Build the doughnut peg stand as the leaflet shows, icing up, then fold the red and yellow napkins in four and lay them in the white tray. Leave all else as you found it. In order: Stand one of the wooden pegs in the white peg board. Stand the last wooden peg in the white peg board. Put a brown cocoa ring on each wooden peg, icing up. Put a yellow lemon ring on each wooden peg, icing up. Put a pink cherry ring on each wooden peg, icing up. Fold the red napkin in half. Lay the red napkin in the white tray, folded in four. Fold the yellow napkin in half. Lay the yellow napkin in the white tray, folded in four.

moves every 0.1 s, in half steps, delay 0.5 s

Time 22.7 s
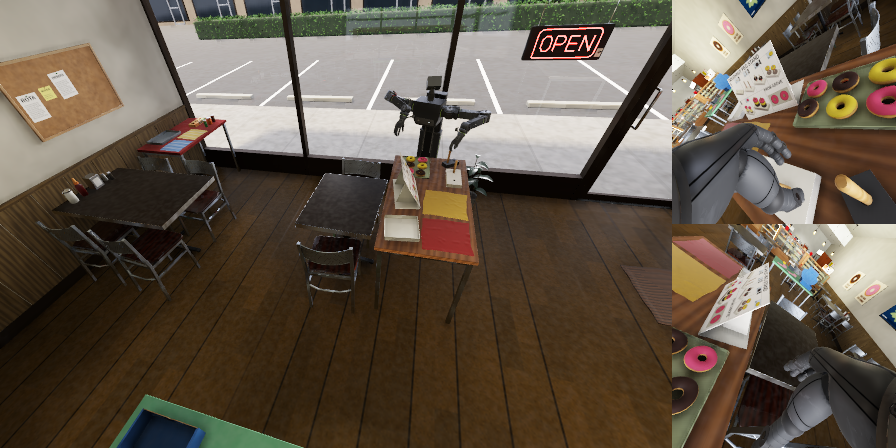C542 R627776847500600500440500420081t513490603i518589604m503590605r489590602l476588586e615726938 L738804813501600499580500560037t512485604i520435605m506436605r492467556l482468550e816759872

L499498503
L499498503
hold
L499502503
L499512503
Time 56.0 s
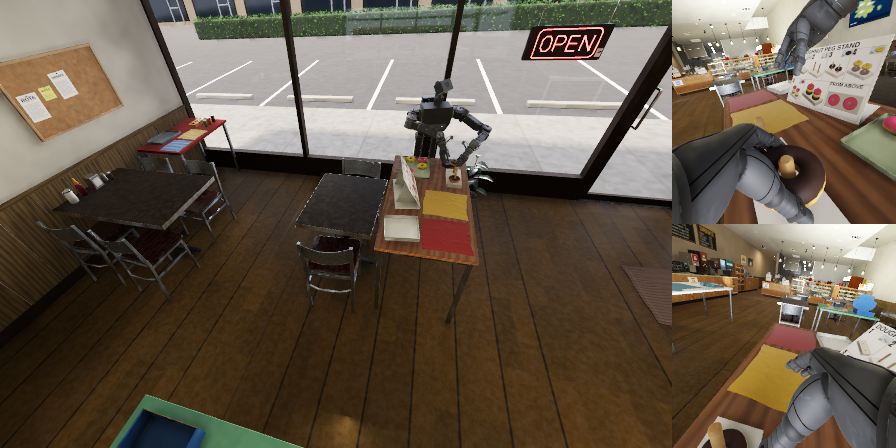C542 R710794752547585474462493408081t513482600i517593603m503597601r489597598l476595581e645751840 L739821780449585515539507592075t512504605i518415606m504419605r490422602l477422591e816786854

Ri501503497 L499520503t500499500i500499500m500501500
Lt500501500m500499500r500499500l500499500
Lt500501500i500498499m500498500r500498500l500498499
Ri500502499 Lt500501500i500497499m500497500r500497500l500497499
Lt500501499i500496498m500497500r500496500l500496498
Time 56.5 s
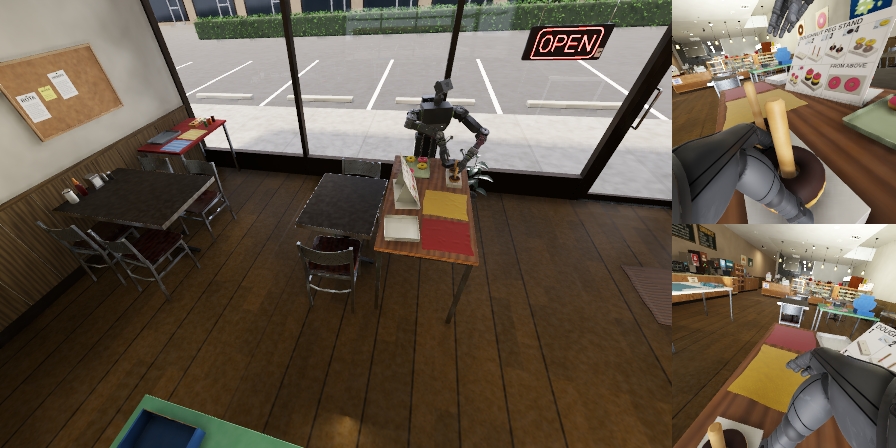C542 R710794752547585474462493408081t513482600i517593603m503597601r489597598l476595581e645751840 L739838780449585515539507592075t512504605i518415606m504419605r490422602l477422591e814794856

Lt501509496i500488494m500488497r500488499l500490495
Lt501514493i500486492m500487496r500483496l499485491
Lt501510495i500490494
Lt500504498i500497497r500493497
Lt501499500i500501500
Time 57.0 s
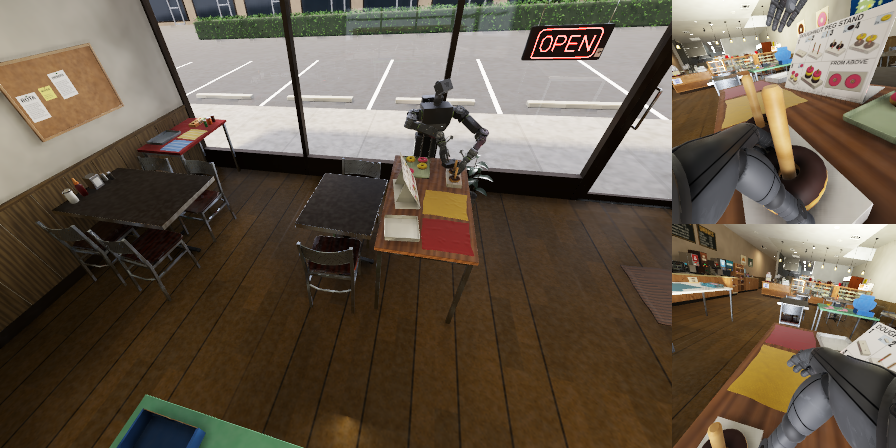C542 R710794752547584474462493408081t513482600i518596600m503597601r489597598l476595581e645751840 L739840780449585515539507592080t511508604i518414605m504417605r490420602l477421590e813795856

Li500501501
hold
hold
Lt499500500
hold
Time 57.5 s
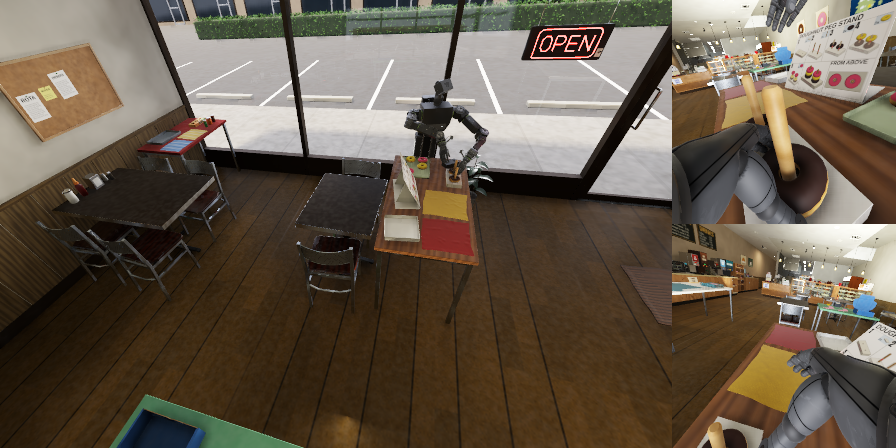C542 R710794752547584474462493408081t513482600i518596600m503597601r489597598l476595581e645751840 L739840780449585515539507592081t512519599i518403599m504403602r490403598l476406581e813795856

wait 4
L499486503
L501472502
L503444501
L503420501
L503400501
L503390501
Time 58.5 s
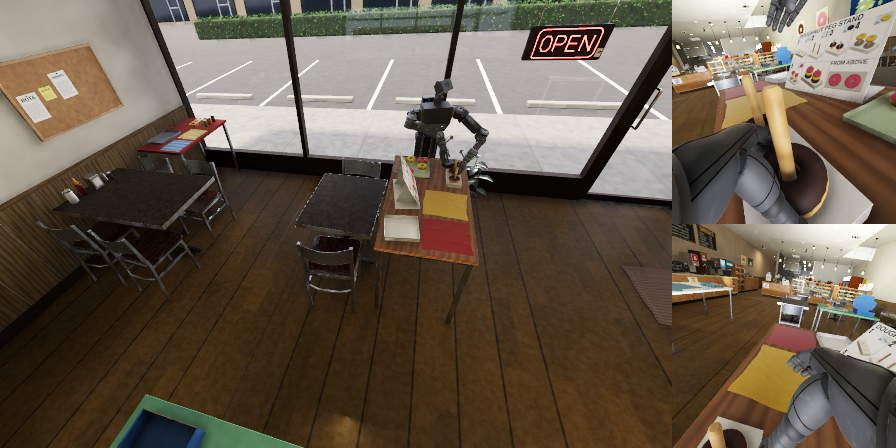C542 R710794752547584474462493408081t513482600i518596600m503597601r489597598l476595581e645751840 L739840780449585515539507592081t512517599i518404600m504403601r490403598l476405581e813795856

R495500508500498500500 L501390504e513448489
R491500516500494500500t500499499i500501499m500501499r500501500 L500398504t500501499i500499499m500499499r500499500l500499499
R481504539500484500500 L491420510
R470508561500472500500e433498526 L482442513500502500500t500501500
R459512582500462500500e407500542 L470466522500504500500
